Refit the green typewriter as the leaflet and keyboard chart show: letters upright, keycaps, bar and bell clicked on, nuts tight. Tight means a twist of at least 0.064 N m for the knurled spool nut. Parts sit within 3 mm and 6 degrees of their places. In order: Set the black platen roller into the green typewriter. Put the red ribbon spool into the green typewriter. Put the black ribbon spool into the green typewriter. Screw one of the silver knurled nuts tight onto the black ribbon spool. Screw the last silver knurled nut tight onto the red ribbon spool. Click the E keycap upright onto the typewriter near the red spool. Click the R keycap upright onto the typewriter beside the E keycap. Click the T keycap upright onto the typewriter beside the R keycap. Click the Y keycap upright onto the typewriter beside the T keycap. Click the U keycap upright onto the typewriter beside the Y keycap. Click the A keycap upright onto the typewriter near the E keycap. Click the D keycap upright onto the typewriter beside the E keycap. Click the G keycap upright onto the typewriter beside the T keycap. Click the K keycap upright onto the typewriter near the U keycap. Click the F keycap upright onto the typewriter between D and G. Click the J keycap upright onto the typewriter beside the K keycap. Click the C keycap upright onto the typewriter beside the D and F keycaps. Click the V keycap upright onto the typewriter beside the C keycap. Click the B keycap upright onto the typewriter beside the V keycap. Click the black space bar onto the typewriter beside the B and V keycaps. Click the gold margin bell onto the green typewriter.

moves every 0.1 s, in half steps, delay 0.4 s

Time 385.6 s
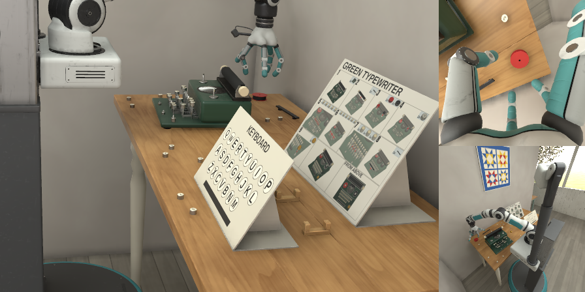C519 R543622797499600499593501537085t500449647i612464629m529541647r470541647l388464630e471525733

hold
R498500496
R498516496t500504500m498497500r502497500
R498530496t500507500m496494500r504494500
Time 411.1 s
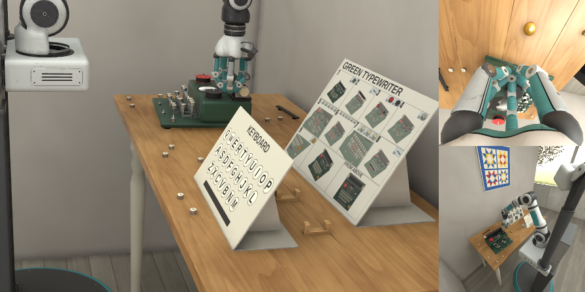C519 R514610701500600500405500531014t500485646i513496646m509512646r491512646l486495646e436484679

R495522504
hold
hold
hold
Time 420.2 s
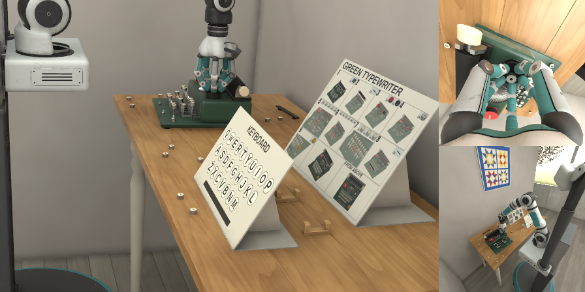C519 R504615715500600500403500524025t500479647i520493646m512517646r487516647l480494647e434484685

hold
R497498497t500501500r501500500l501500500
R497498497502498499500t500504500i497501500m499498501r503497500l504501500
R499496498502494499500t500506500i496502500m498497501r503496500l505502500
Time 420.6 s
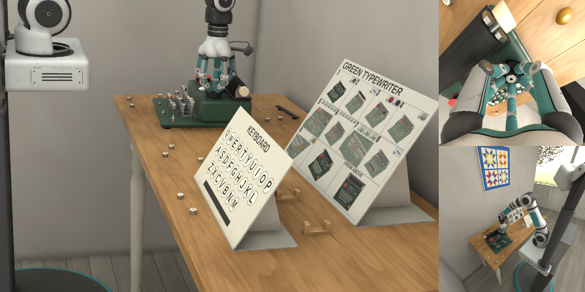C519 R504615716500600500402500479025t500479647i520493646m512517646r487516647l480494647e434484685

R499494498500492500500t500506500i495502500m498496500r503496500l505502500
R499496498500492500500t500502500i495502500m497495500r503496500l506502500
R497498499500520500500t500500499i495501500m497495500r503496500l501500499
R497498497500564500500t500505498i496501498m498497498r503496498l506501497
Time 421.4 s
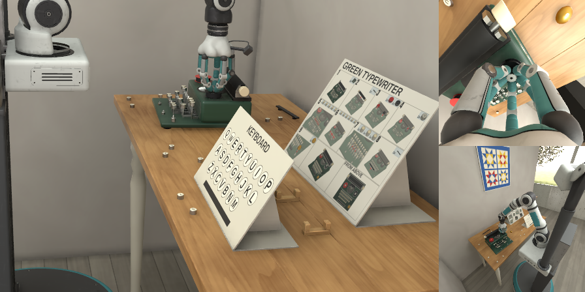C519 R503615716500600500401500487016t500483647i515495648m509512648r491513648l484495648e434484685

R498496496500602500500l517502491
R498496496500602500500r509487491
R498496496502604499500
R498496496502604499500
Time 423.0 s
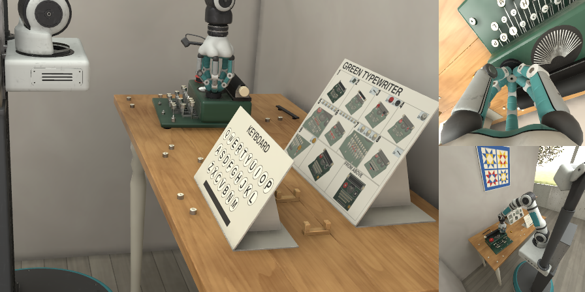C519 R504615716500600500598500519013t500485647i515496646m509511646r492513646l485497647e434484685

R497498497501602502500
R497498497500602500500
R497498497500604500500
R497498497500604500500
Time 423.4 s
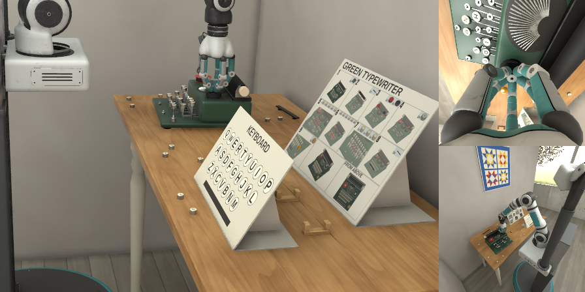C519 R504615716500600500583500445014t500485647i515496646m509512646r492512646l486496647e434484685

R498498496500602500500
R497498497500602500500
R497498497500604500500i485501491m490492493r508487491
R497498497500604500500
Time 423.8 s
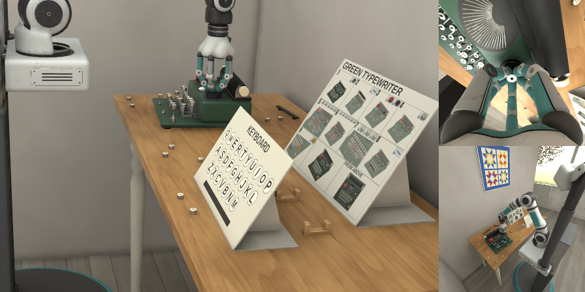C519 R504615716500600500521500402013t500485647i515496646m509512646r492512646l486496647e434484685

R497498497500600500500
R498498496500568500500
R498498496500528500500
hold
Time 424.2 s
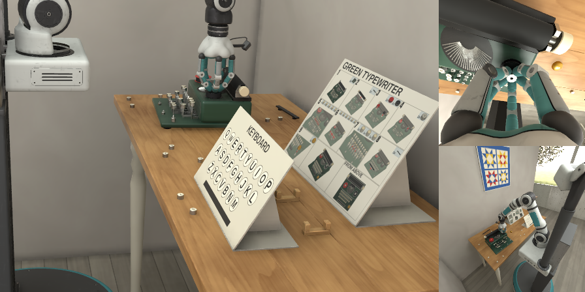C519 R504615716500600500447500415013t500485647i515496646m509511646r492512646l486496647e434484685

hold
R497498497500502500500t500507496i491501495m494495496r505492495l511500495
R497498497500504500500t500501499i498500499m499499499r501499499l502500499
R498498496500500500500t500499500i501500500m500501500r500501500l499500500
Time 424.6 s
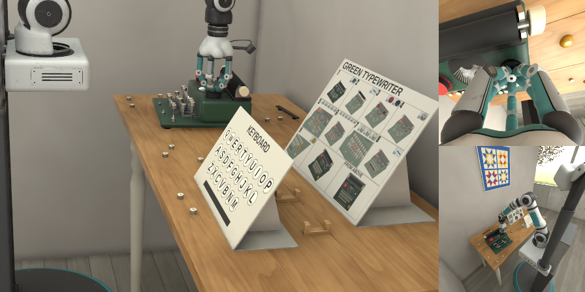C519 R504615716500600500418500443013t500485647i514496646m509511646r491512646l485496647e434484685

R499498498500488500500m500501500r499501500
R499498498500452500500m500501500
R499498498500414500500t500499500i501500500m501501500r500501500l499500500
R499498498500396500500t500496499i503498499m503504499r498503499l496499499
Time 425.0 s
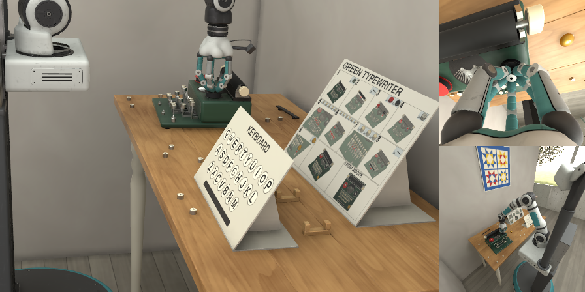C519 R503615716500600500417500444015t500483647i515495646m509511646r491512646l485495647e434484685

R497498497500394500500t500496499i504498499r498504499l495499499
R497498497500394500500i503499500m502502500r498502500l497499500
R499498498500394500500i501499501m501501501r499501501
R499498498500394500500m500501501r499501501l500499500
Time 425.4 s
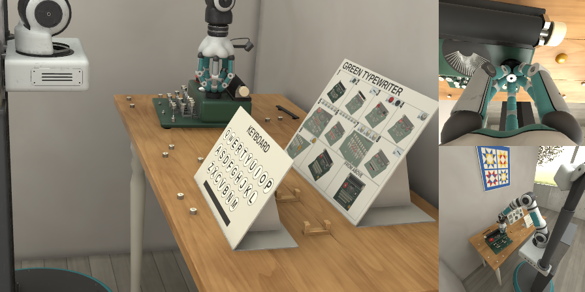C519 R504615716500600500449500414018t500482647i517495646m510513646r490514647l483495647e434484685

R499498498500394500500m500501501
R499498498502392499500
R499498498502392499500
R498498496500394500500
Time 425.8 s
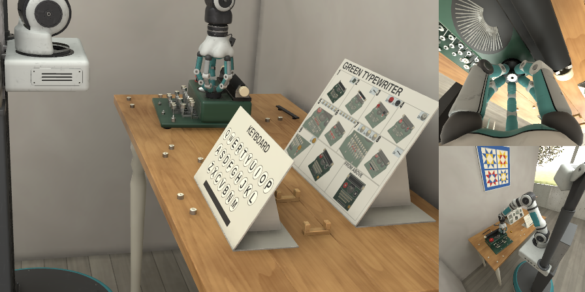C519 R503615716500600500526500403025t500479646i520494646m512516646r488516646l480494647e434484685

R499498498500394500500
R499498498500394500500
R499498498500394500500
R498498496500394500500
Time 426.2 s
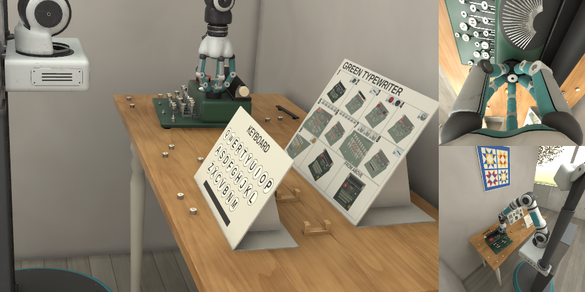C519 R503615716500600500588500452026t500478646i520493646m512517647r488517647l480494646e434484685

R498498496500394500500
R499498498500394500500
R499498498500392500500
R499498498500392500500
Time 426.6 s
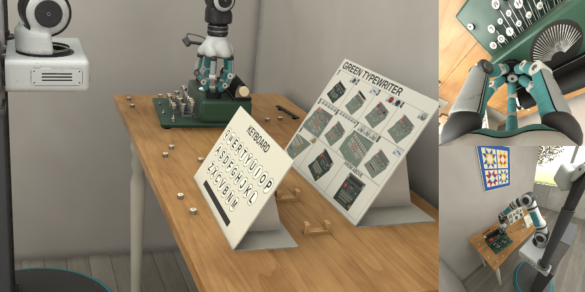C519 R503615716500600500596500529026t500478646i520493646m512517647r487517647l480493646e434484685

R499498498500394500500
R499498498500394500500
R497500497500394500500
R497500497500394500500
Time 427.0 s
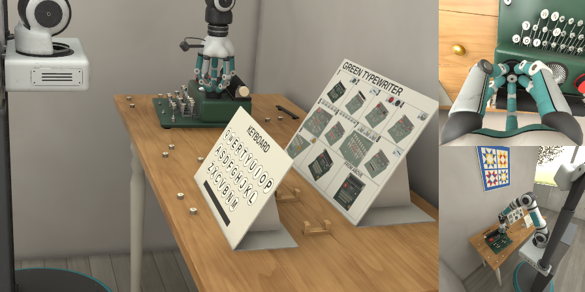C519 R503615716500600500546500589026t500478646i520493646m512517647r487517647l480493646e434484685

R499498498502394499500
R499498498502394499500
R498498496499394498500
R498498496499392498500
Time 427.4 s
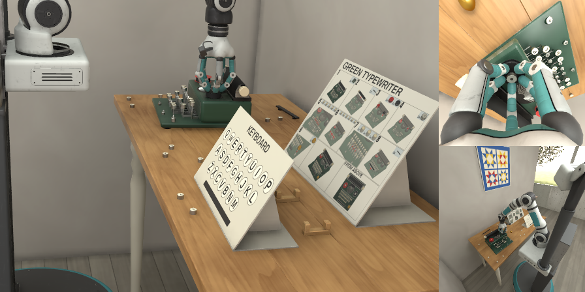C519 R503615716499600500469500595026t500478646i520493646m512517647r487517647l480493646e434484685

R499498498500392500500
R499498498500394500500
R499498498500422500500
R497498499500464500500
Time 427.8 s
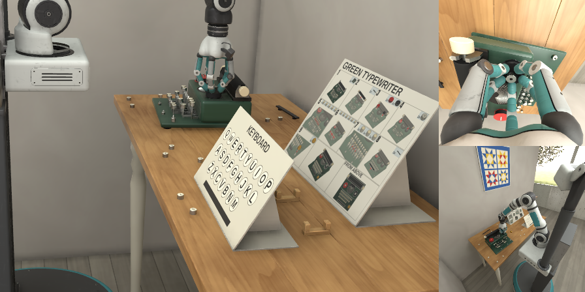C519 R503615715500600500410500544026t500478646i520493646m512517647r487517647l480493646e434484685

hold
hold
hold
R498496496502496499500t500503500i497501500m498497500r502497500l503501500
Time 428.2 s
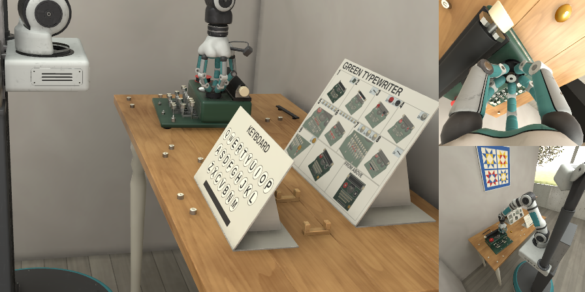C519 R504615716500600500402500480026t500478646i520493646m512517647r487517647l480493646e434484685

R500494496502492499500t500505500i496502500m497496500r503496500l504501500
R501496497500492500500i496502500m497496500r503496500l505501500
R499498498500500500500t500505500i495502500m497496500r503496500l505502500
R497498499500538500500t500505500i495501500m497496500r503496500l505502500
R498498496500578500500t500502499i497501498m498497498r503496498l504501498
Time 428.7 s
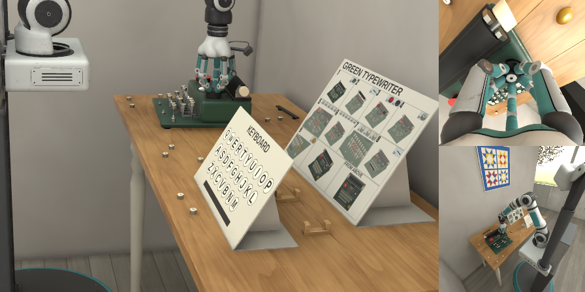C519 R503615716500600500402500478025t500479646i519494647m512517647r488517647l480494647e434484685

R498500496500598500500t500506496i491503494m494493494r506491494l509502494
R499500498500604500500t500510493i486505490m491489490r509486489l515504490
R499498498500604500500
R499496498500602500500m493489493r507487491
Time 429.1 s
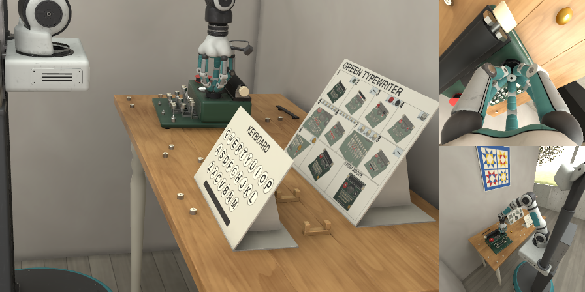C519 R504615716500600500401500486016t500484647i515495647m509513647r491514648l484495648e434484685

R499496498500602500500i488505493
R499496498500604500500r507486491
R498496496502604499500
R498496496502602499500
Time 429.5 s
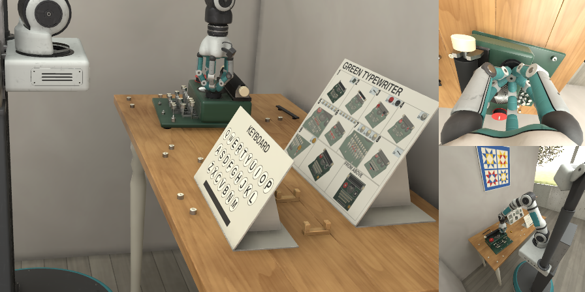C519 R503615716500600500418500558014t500485646i513495646m508512645r492513646l485495646e434484685

R500496496500602500500
R500496496500604500500
R498496496500604500500i488506492r506485491l514503492
R498496496500604500500
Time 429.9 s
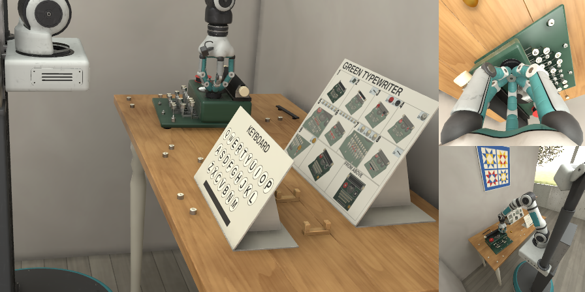C519 R503615716500600500482500598014t500485646i514495646m508512646r492513646l485495646e434484685

R498496496500602500500
R498496494500602500500
R498496494500604500500
R498496494500604500500
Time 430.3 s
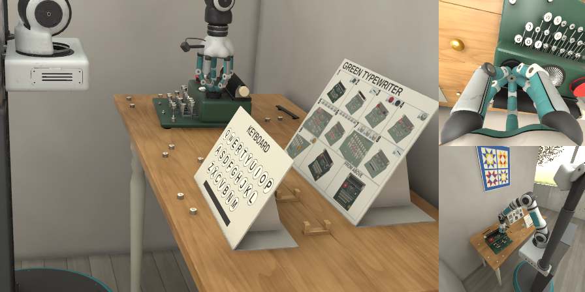C519 R504615716500600500556500583014t500485646i514495646m508512646r492513646l485496646e434484685

R498498494500602500500
R498498494500602500500
R498496494500604500500
R498496494502604499500
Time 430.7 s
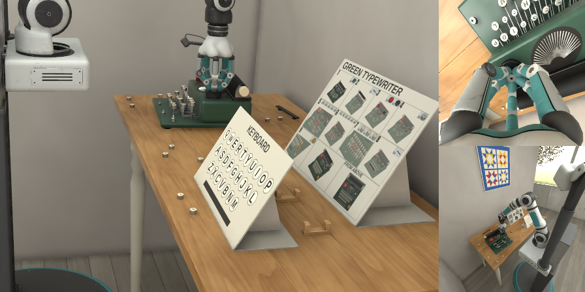C519 R504615716500600500595500530014t500485646i514496646m508512646r492513646l485495646e434484685

R496498495502602499500
R496498495501602502500
R497498497501604502500r505485491
R497498497500604500500
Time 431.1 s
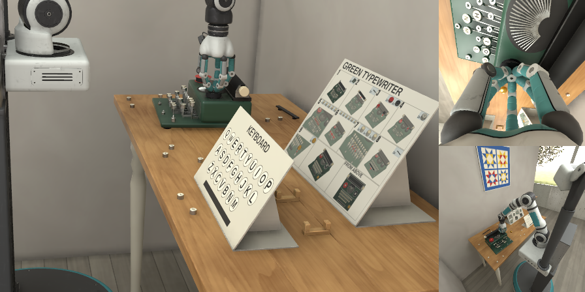C519 R504615716500600500584500447014t500485646i514495646m509511646r492513646l486495646e434484685

R497496497500602500500
R497498497500602500500
R497498497500604500500
R497496497500604500500
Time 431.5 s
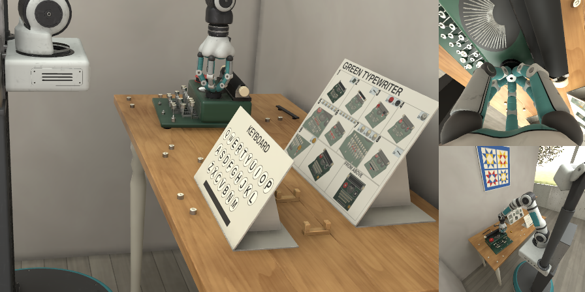C519 R504615716500600500523500403014t500484646i514495646m508511646r491512646l485495646e434484685

R497498497500590500500
R497498499500552500500
hold
hold
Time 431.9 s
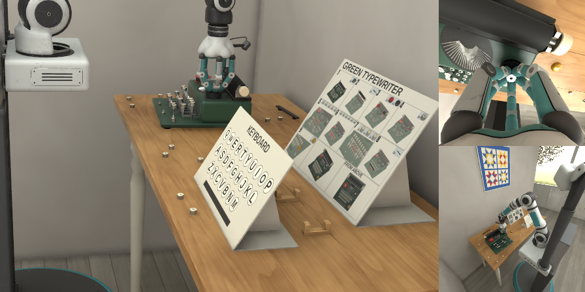C519 R504615716500600500449500414014t500484646i514495646m508511646r491512646l485495646e434484685

R499496498500502500500i490505494m494491494r506488493l513505493
R499496498500504500500t500504498i495502497m497496497r503494497l506502497
R497498499500500500500t500499500i501500500m501500500r500499500l500499500
R497498499500488500500r499500500
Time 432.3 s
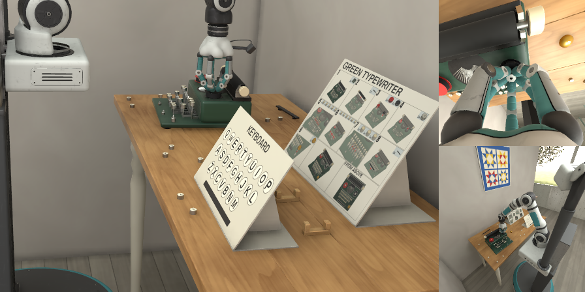C519 R504615716500600500418500443014t500484646i514495646m508511646r491512646l485494646e434484685

R499498498500452500500t500499500m500501500l499500500
R499498498500416500500i500500499r499501499
R498498496502398499500t500499499i501499499m501501499r499502499l498500499
R498498496502394499500t500498499i502499499m502501499r498502499l497499499
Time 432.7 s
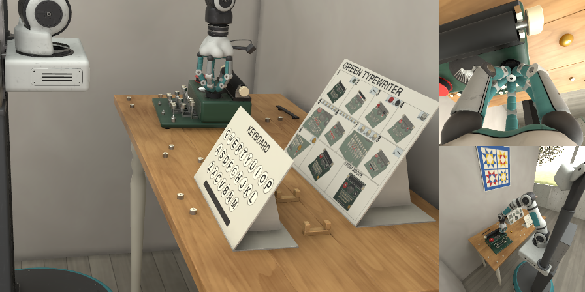C519 R504615716500600500417500444015t500483646i515495646m509512646r491513647l485494646e434484685

R499498498500394500500t500498500i502499500r499502500
R499498498500396500500
R499498498500396500500m502502501r499502501l499500501
R498498496500394500500i501499501
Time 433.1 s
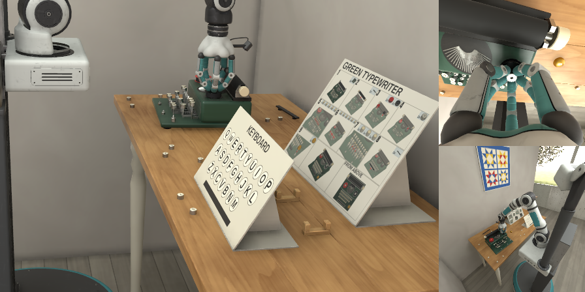C519 R504615716500600500457500410018t500482646i516495646m509514646r490513646l483494646e434484685

R498498496500394500500t500499501i502499501
R499498498500396500500l500501500
R499498498500396500500m501501500r500501500
R497498499500394500500
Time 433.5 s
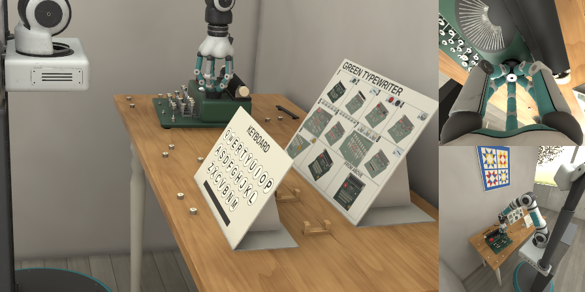C519 R504615716500600500534500406022t500480646i518494645m511515646r488515646l481493646e434484685

R497498497500394500500
R499498498500396500500
R499498498500396500500
R499498498500394500500
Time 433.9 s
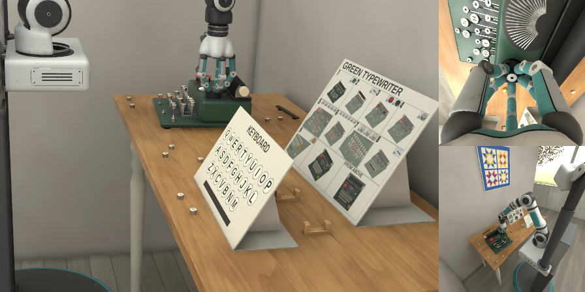C519 R504615716500600500591500458025t500479647i520493646m512516646r488516646l480494646e434484685

R498498496500394500500
R498498496500396500500
R499498498500396500500
R499498498500408500500
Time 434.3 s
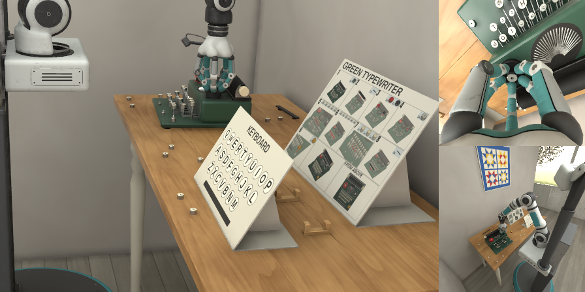C519 R504615716500600500594500534026t500479647i520493646m512517646r488517646l480494646e434484685

R499498498500446500500
hold
hold
R497498497500496500500t500502499
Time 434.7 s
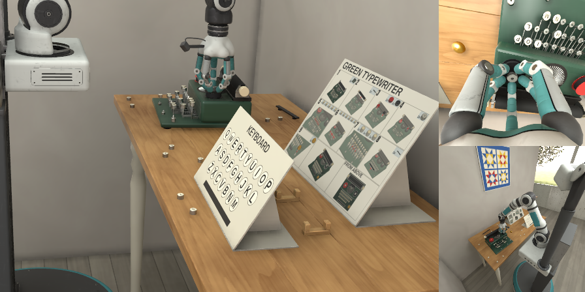C519 R504615716500600500542500591026t500479647i520493646m512517646r488517646l480494646e434484685

R497498497500492500500t500505499i497501500m498497500r502497500l504501500
R499498498500492500500t500505500i496502500m497497500r503496500
R499498498500500500500t500504500i496502500m497497500l505501500
R499500498500538500500t500504500i495502500m497496500r503496500l505502500
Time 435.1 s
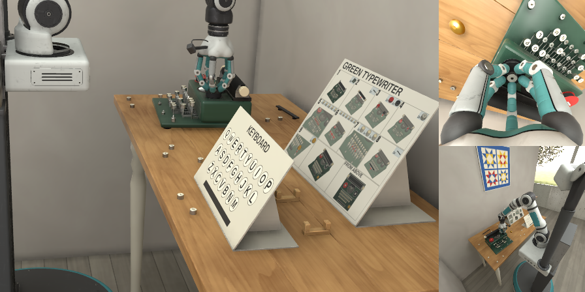C519 R504615716500600500519500598026t500479647i520493646m512517646r488517646l480494646e434484685

R497500499502580499500t500502500i495501500r500500499l505502500
R497498497502600499500i499500499m499499499r501498499l502501499
R498500496500604500500t500505497i494503496m496495496r505493496l508502495
R499500498500606500500t500509495i489505493m492490493r508488493l514503492
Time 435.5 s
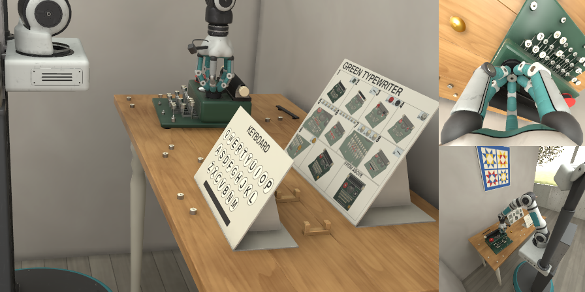C519 R504615716500600500515500599019t500484647i517495647m510514646r490515647l484495647e434484685

R499498498500606500500t500510494i485505491m490487491r509486491l516503490
R499498498500604500500r509488492
R499498498500604500500i486506491m490489492l515502491
R498498496500604500500
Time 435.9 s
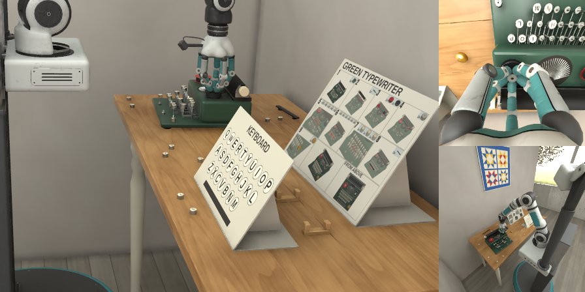C519 R503615716500600500574500568016t500485647i515495647m510513647r490514647l485496647e434484685

R498498496502606499500t500507496i490507493m491493494r505491494l512499494
R499498498502606499500t500506497i491507495m490495495r503491496l511498495
R499498498500606500500i491508494
R498498496500602500500t500508495i490509493m486495493r502488494l512501493
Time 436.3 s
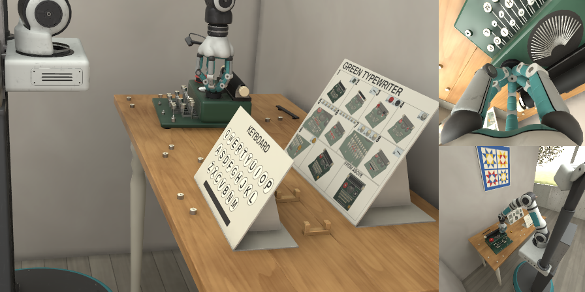C519 R503615716500600500600500496014t500486646i514494646m510512646r492513646l486497646e434484685

R498498494500570500500t500510495i490509493m484494493r501485493l515500492
Rt500510494i489512492m487492492r499484493l516498491
R498498496500506500500i490514492r497483493l517496491
Ri491515492m486493492r496482493l517495491
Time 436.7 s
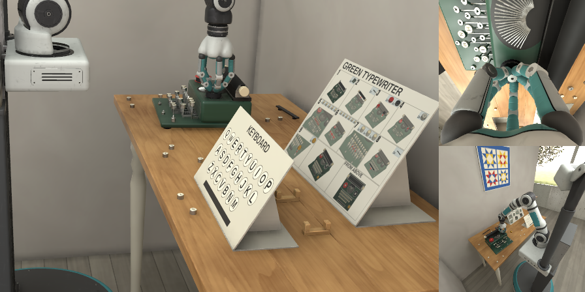C519 R504615716500600500567500426015t500485646i513494646m513510646r495515646l486496646e434484685

R498498496500504500500t500509495i492513493m488494493r497485494l515497492
R498498496500536500500t500504498i496505497m495498497r500494498l506498497
R498498496500578500500t500499500i499500500m500501500r501501500l499500500
R498498496500602500500i500501500m499501500r502502500
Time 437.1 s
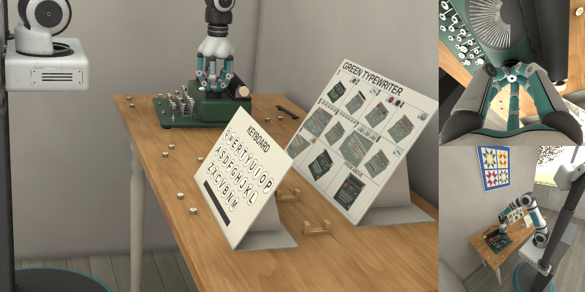C519 R504615716500600500542500409014t500486646i512491646m511511646r497515645l486498646e434484685

R498498496500608500500i501501500r501502500l499500500
R498498496500606500500t500500499m499501500
R498498496500606500500t500499499i502500499m501502499r499503499l498499499
R498496496500594500500t500494499i506500499m503506500r496504500l494496500
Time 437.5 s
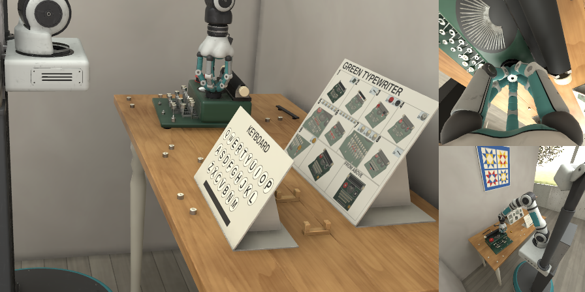C519 R503615716500600500515500401016t500484646i513490646m513510646r494515646l485498646e434484685

R499490498500554500500t500494500i508502500r494503501l493495500
R499478498i506502501m501504501r493501501l495496501
R499464498t500499501i503502501m500502501l498498501
R499462498r497500500l500499500
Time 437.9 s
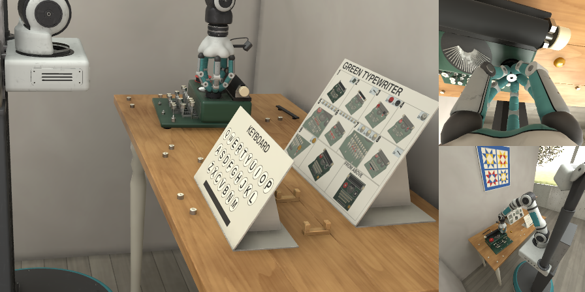C519 R503615716500600500440500420019t500482646i515490646m512512646r495517646l483498646e434484685

R497476499
Rr499500500l501500500
hold
hold
